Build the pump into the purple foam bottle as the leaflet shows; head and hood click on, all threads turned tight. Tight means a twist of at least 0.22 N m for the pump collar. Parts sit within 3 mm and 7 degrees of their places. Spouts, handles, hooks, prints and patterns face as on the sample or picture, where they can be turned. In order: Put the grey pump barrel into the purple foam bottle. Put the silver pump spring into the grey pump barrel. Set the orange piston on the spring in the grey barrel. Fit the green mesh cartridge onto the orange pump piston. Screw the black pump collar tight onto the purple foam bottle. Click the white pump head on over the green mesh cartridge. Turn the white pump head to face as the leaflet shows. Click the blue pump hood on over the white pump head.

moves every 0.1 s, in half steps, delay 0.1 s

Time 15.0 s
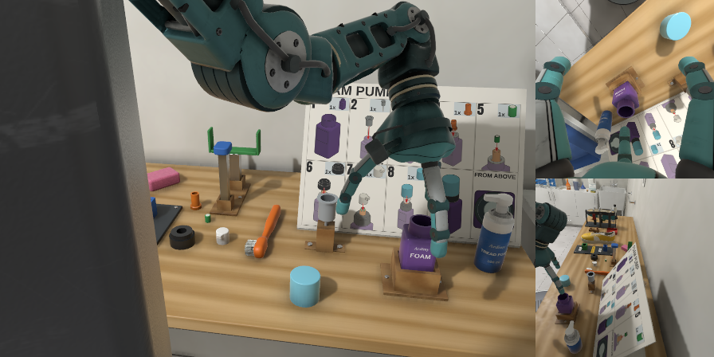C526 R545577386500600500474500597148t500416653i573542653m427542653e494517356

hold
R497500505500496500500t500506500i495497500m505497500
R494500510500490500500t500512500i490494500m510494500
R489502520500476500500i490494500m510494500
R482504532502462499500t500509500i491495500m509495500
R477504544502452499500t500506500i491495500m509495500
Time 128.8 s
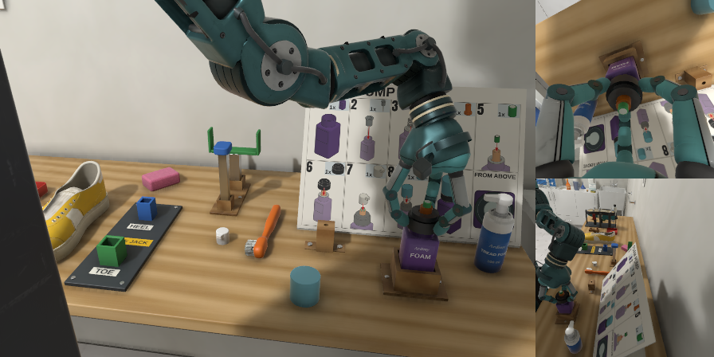C526 R558587400500600500458500591042t500470651i525515652m476514652e495522378

R500498500500584500500t500503499i495497498m505497498
R500498500500556500500t500499500i501500500m499500500
R500498500501512501500t500499500m499501500
R500498500501470501500t500498500i501501500m499501500
R499502501501428501500
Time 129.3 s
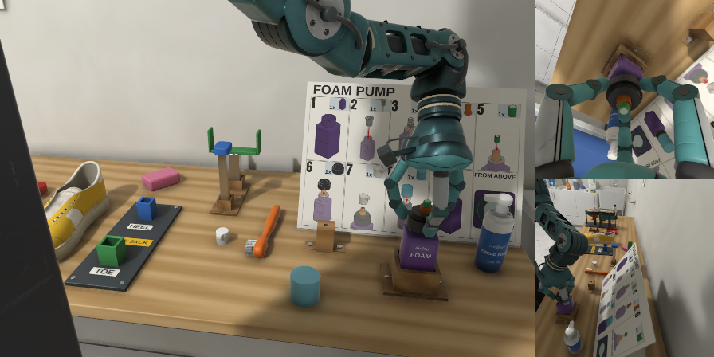C526 R558587400500600500504500600046t500468652i527516652m474515652e507509383

R499500501500402500500m499500500
R497500500500392500500
R499500499501390499500
R499500499501388499500
R500500497499388499500
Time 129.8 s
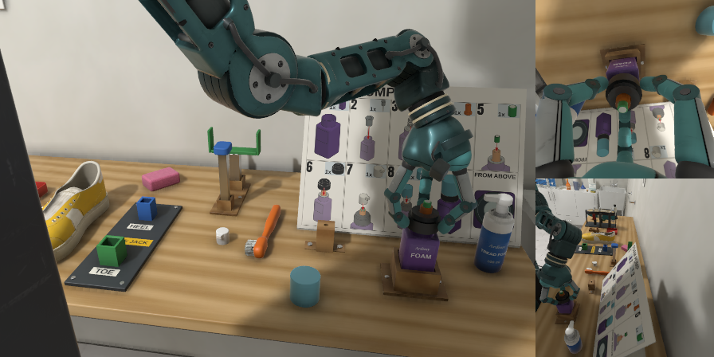C526 R558587400499600501424499565048t500466652i528516652m473515652e492525376

R500500497499390499500
R500500500501394499500t500501501i501500500m501500500
R501500499501416499500t500503501
R501500499501446499500
R500502500500488500500t500502499i496498499m503498499
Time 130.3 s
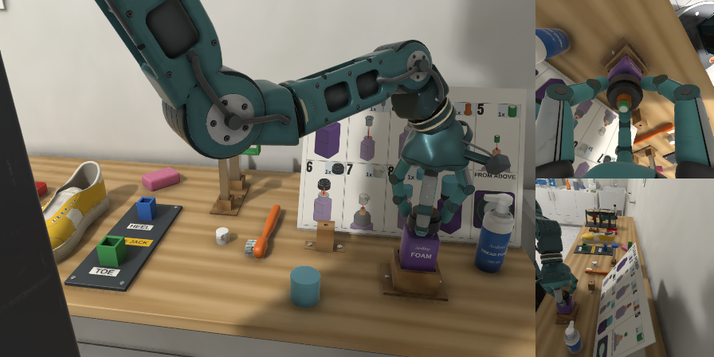C526 R558587400500600500402500482048t500468652i529517652m474515652e483532366

R500502500500530500500t500506497i488493496m511494496
R500500500499570501500t500512495i482489493m518490492
R500500500499598501500t500513495i481489492m518489492
R500500500500610500500
R501500501499612499500t500512496
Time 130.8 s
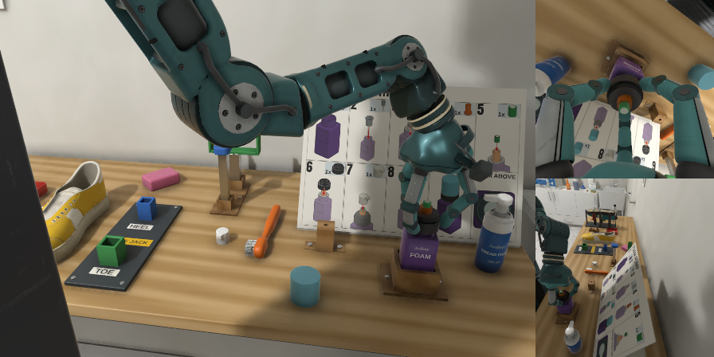C526 R558587400499600500405499532043t500470651i527515652m475514651e485530369

R501500501499610499500
R501498501500612500500
R501500501500610500500
R501500501500606500500t500509497i486492495m513492495
R500498500500586500500t500503499i495497498m505497498
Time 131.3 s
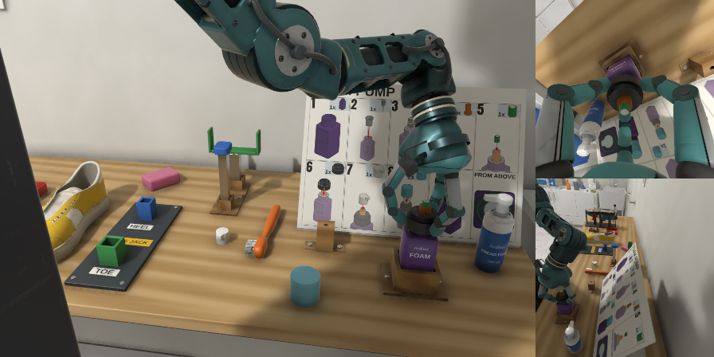C526 R558587400500600500477500597043t500470651i527515652m476514651e499518380

R500498500499556501500t500499500i501500500m499500500
R500498500500510500500t500499500
R500500500501468501500t500499500i501501500m499501500
R497502500501430501500
R499500501501404499500
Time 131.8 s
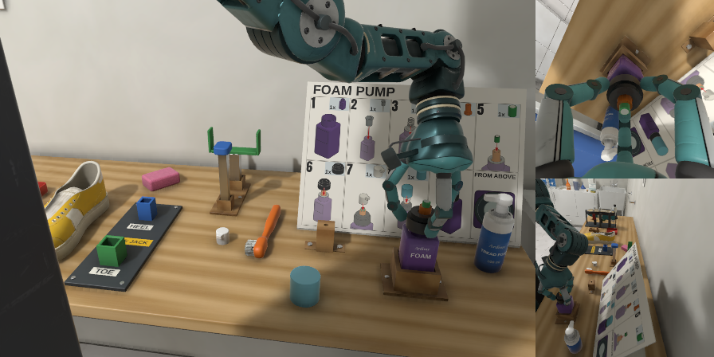C526 R559587400500600500493500600047t500468651i529517652m474515652e505511383

R497500500500390500500
R499500499499388499500
R499500499500390500500
R499500499500390500500
R499500499501388499500
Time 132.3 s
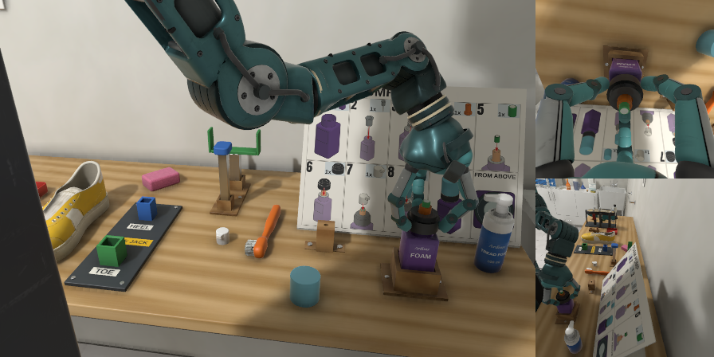C526 R558587400499600500412499548048t500468651i529517652m473515652e489527373

R499500499501394499500t500500501i499499500
R501500499501416499500i497499500m502499500
R503500500500446497500t500506499i490494497m510494497
R501502499500490500500t500513496i483490493m517490493
R500500500500530500500t500515495i481489492m518490492
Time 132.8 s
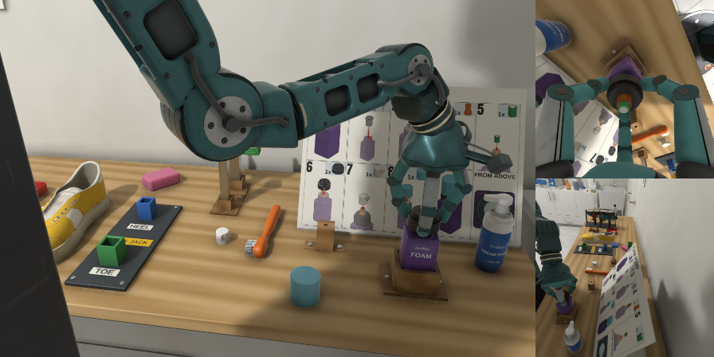C526 R558587400501600500403501477044t500469652i527516652m476514652e483533365

R500500500499570501500
R500500500499598501500t500513495i483490493
R500500500500610500500
R499500501500612500500
R501500501500612500500
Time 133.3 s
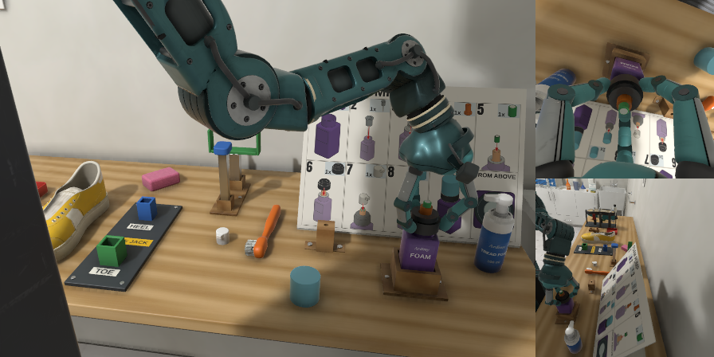C526 R558587400500600500414500550042t500470651i526515651m476514651e487529371

R501500501500610500500
R501500501499610501500
R501500501499608501500t500509497i487492495m513493495
R500498500500586500500t500503499i495497499m504497499
R500498500500554500500t500499500i501500500m499500500
